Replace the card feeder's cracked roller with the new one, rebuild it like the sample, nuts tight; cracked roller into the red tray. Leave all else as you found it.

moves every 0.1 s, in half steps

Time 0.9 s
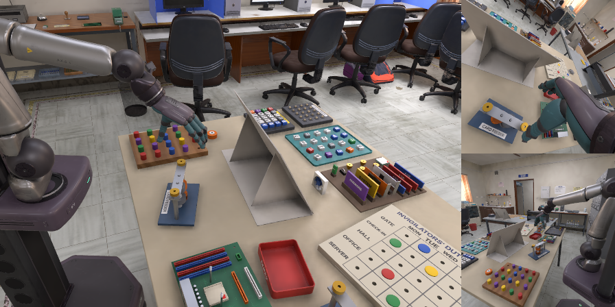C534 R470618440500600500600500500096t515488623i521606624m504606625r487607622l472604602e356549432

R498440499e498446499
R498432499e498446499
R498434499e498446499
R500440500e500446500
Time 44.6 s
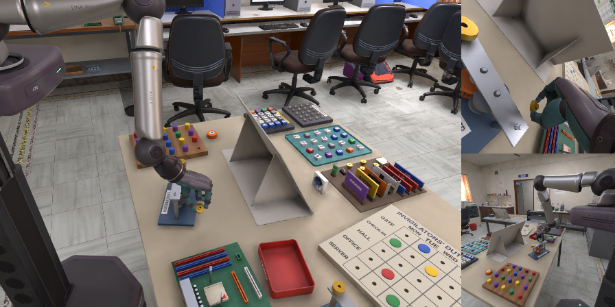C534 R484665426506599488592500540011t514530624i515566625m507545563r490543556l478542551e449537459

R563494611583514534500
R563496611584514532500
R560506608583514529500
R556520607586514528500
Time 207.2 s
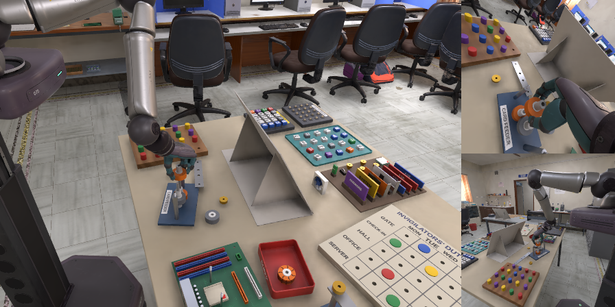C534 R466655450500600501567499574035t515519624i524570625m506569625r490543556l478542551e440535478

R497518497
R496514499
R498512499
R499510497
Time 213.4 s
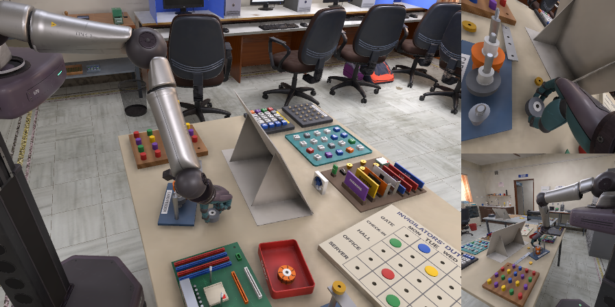C534 R492678430500600500553500585037t515519624i524572625m506571625r490540562l479540556e449561453

R498458499t501511499i499494500m500495499r500500497l500500498
R498468499l501501498
R498480499t501511498i499494499r500501497l500501498
Rr500501497l500501498
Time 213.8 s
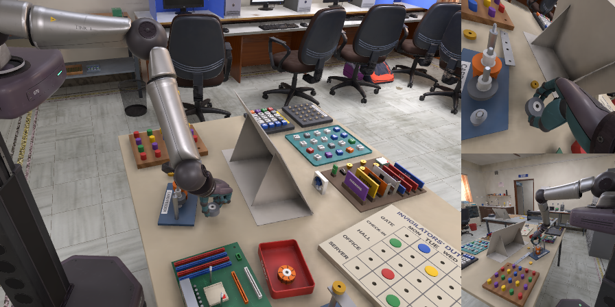C534 R492672430500600500553500585037t515520625i524572626m506571625r490540559l479540553e449556455

R499496497l500501498
Rt501512498m500494498r500501498
Ri500493499l500501499
R498498499r500501499
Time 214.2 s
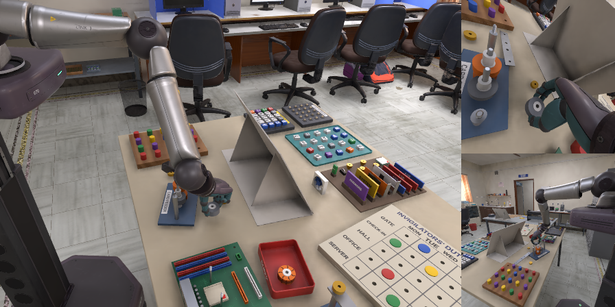C534 R492672430500600500553500585037t515520624i524572625m506571625r490541557l478542551e449556455

R498488499500502500500t500513498i499493499r500502499
R496472499500508500500
R494448500500514500500
R489426502500520500500
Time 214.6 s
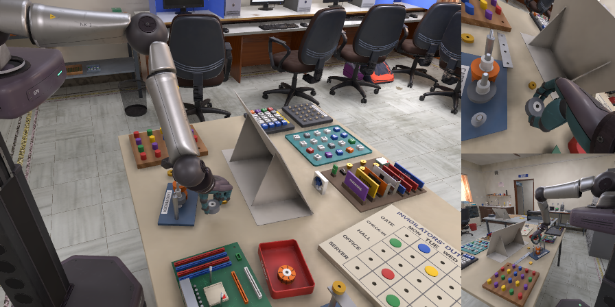C534 R492668430500600500556500583037t514520624i524572626m506571625r490543556l478542551e450552456

R480414507500524500500
R468410511500526500500e484418547
R450422520501528503500t502514497m500493498
R433440526501528503500
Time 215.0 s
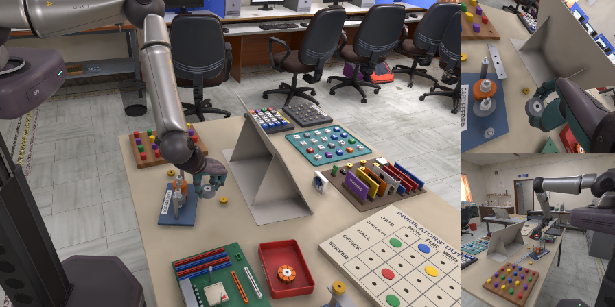C534 R487654432500600500568500573036t514520624i524572626m506571625r490543556l478542551e447538464

R418462529501528503500
R411480533500526500500t501514497
R411496531500524500500e477476545
R419506527499522502500e480494535
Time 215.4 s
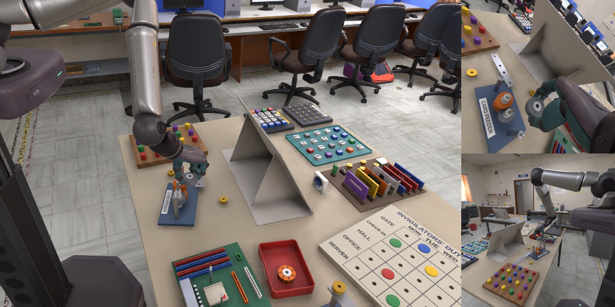C534 R473649437500600501579500562036t515520624i524572626m506571625r490543556l478542551e443530471

R437512521501516503500e487502529
R462514511501510503500
R481510504
R494506500500502500500
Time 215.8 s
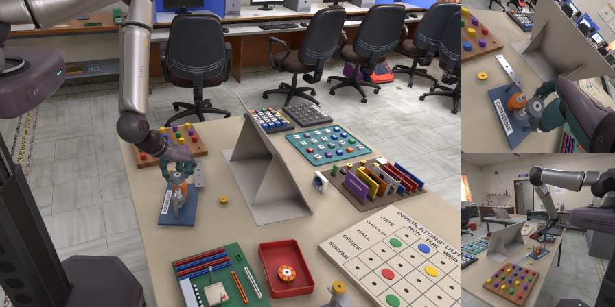C534 R465651440499600501583501555036t515520624i524572626m506571625r490543556l478542551e441531475

hold
hold
hold
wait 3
R498500499
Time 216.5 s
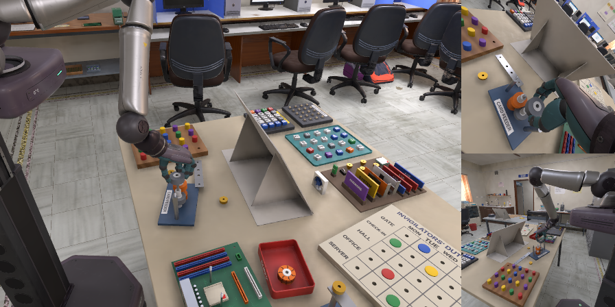C534 R465652440499600501583501555036t515520624i524572626m506571625r490543556l478542551e441531475

R498504499
R498508499503502499500
R499510497
R499512497
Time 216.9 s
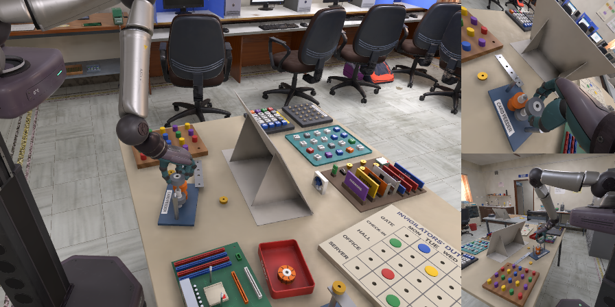C534 R465653441499600502584500554036t515520624i524572626m506571625r490543556l478542551e442532475

R497512497
hold
R499504497
hold
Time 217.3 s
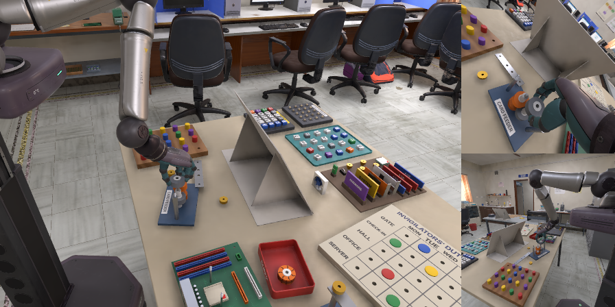C534 R465655441499600502584500554036t515520624i524572626m506571625r490543556l478542551e442533474

R499500497
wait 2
R498508499
R498520499
R498528499t500514497m500494498
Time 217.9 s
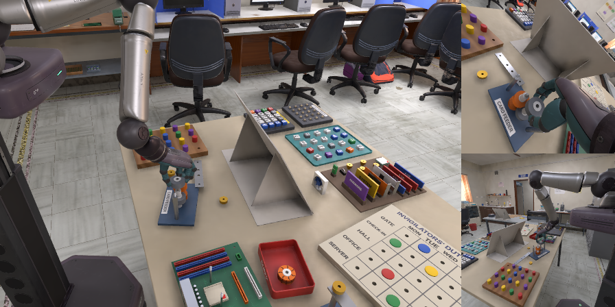C534 R465656441499600502584500554036t515520624i524572626m506571625r490543556l478542551e443535474

R496530499
R496524499
R499516497
R499508497
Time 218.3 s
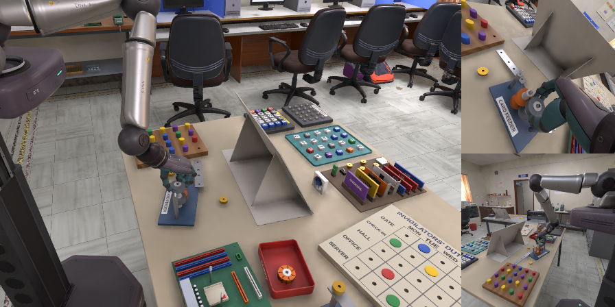C534 R465661441499600502584500554036t514520624i524572626m506571625r490543556l478542551e443539473

hold
hold
hold
R498498499498498499500t500507499i500496499m500497499
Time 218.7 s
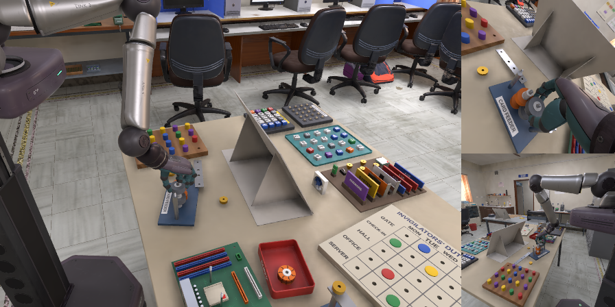C534 R465661441499600502584500554036t514520624i524572626m506572625r490543556l478542551e444539473

Rt500499500i500499500m500499500
Rt500498500i500502500m500502500
R499496497500500500500t500496500i500505500m500504500
R499486497t500495500i500508500m500508500r500499502l500499501
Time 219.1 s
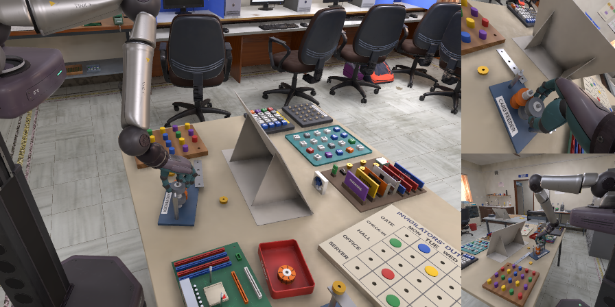C534 R465661441499600501584500555043t514517624i524576626m506575625r490543556l478542551e443539473

R497474497t501496500i500506500m500506500r500496503l501498505
R497462497t501498500i500503500r500499505l500499503e493472508
R498454499r500499503l501498504
R501436509501504498500i500499500r499501505l501498503
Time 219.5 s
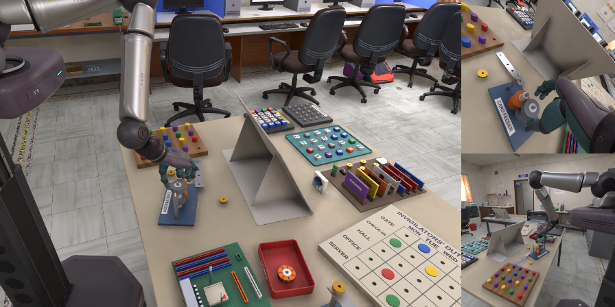C534 R465654441499600501584500555051t515514624i524580626m506580625r490541561l479539556e442534474

R504424523499508497500
R513428556497516497500r500501503l500500502e449416551
R521446591497520497500r500500502e431424570
R528470619495522496500l500500501e420442581
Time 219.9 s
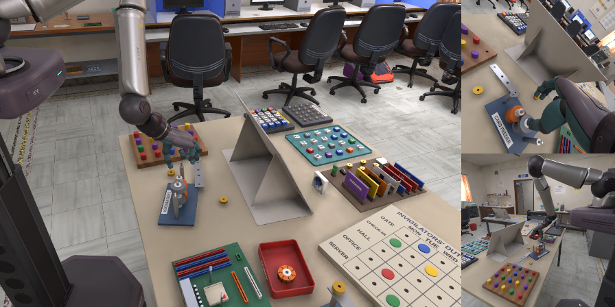C534 R468643451501600500588499547050t515514624i524579626m506580625r490541565l479539558e435521482

R530490629495524496500l500500501e421462579
R530514629495524496500r500499501e425492581
R529536622495524496500e432526579
R523568603495524496500e441566578
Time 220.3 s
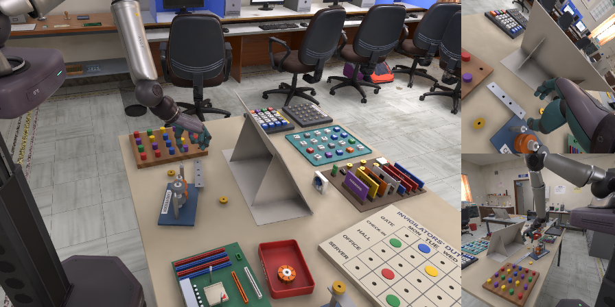C534 R474646473503600496594499534050t515514624i524579626m506580625r490540566l478539559e422518495

R519594584495524496500
R512614558493524495500
R507618539493524495500
R501606520495522496500
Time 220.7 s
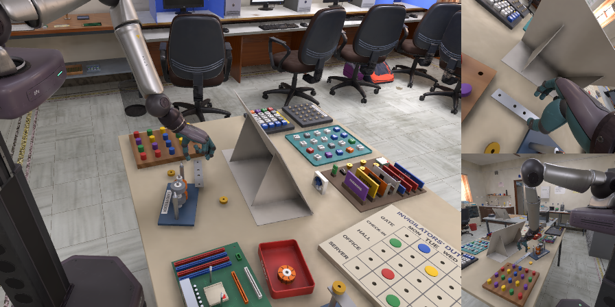C534 R476665483504600492598498520050t515514624i524579626m506580625r490540566l478539559e415536506

R499588508497518497500
R499558502497512497500
R500534500
hold
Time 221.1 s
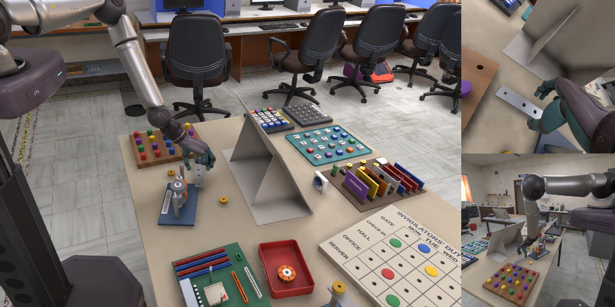C534 R477676484505599490599497514050t515514624i524579626m506580625r490540566l478539559e410550509

hold
hold
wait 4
R498514499t500505500i500495500m500495500
R498526499
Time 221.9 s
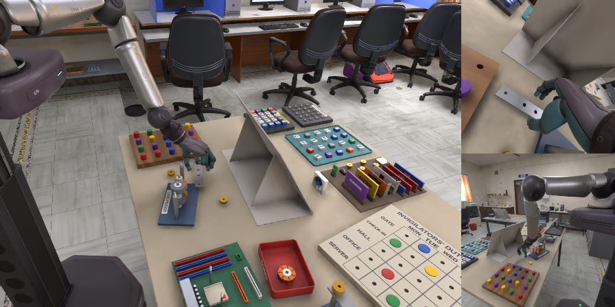C534 R477676484505599490599497514049t515515624i524578626m506579625r490540566l478539559e410551509

R498532499t500505500i500494500m500495500
R498526499501502498500t500504500i500494500m500495500
Rt500504500i500494500m500495500
Rt500504500i500494500m500495500
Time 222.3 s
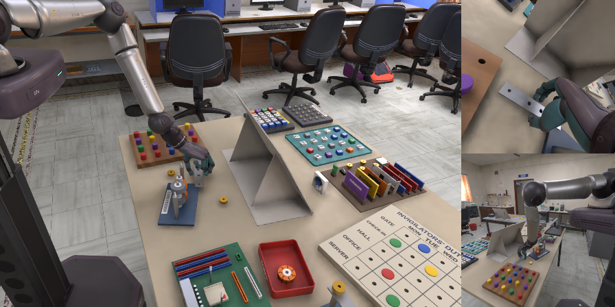C534 R477681484505599490599496513035t515520624i524570626m506572625r490540566l478539559e409556509

Rt500504500i500494500m500495500
Rt500504500i500494500m500495500
Rt500504500m500495500
Rt500499500i499499499m500495500
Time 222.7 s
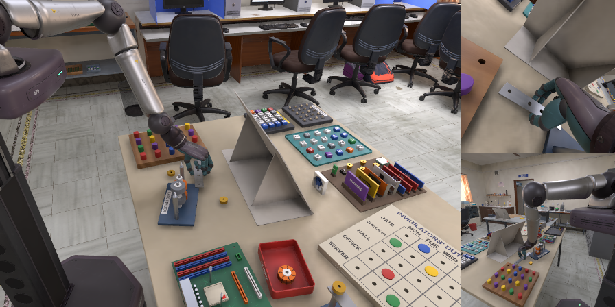C534 R477681484505599490599496513027t515523625i524565626m506566626r490540566l478539559e409556509

Rt500504499i499496499m500499499
Rt501511497i499493498m500497498r500500498l501501499
Rt501519496i499490498m500494497r500500497l501501497
Rt502520495i499490497m500492497
Ri498489497r500500497l501500497
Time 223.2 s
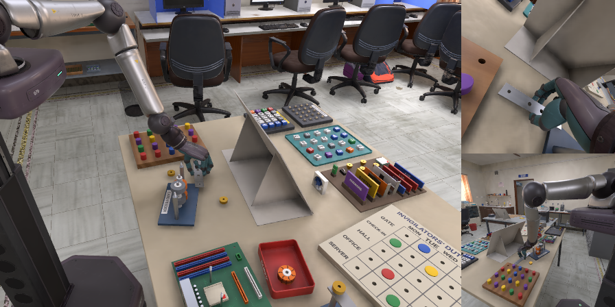C534 R477681484505599490599496513025t515525624i524564626m506565625r490540563l479540556e409556509

Rr500500497
R499492497l500500498
R499482497r500500497l500500498
R499466497
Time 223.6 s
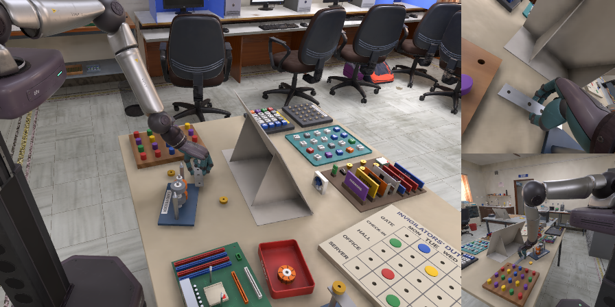C534 R477680484505599490599496513025t515524624i524564626m506565625r490540560l479540554e409555509

R498454499t502519495r500501497l500501498e498458506
R496456499e501458503
R498462499e502466501
Rr500501499l500501499e499480502
